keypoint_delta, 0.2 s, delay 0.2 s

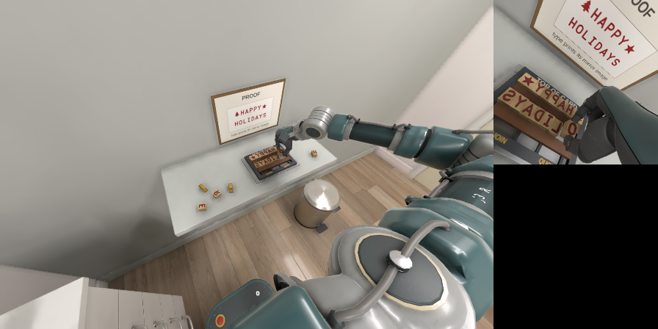R 141 478 475, 0 100 0, -47 0 88, 11, tips 15 29 124, 16 64 125, 7 45 63, -10 43 56, -22 41 51. Camera 1385, 0 77 64, 100 0 0

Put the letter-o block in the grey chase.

R502502499493500513503499495t501510498i501489497m500500500r500501500l500500500
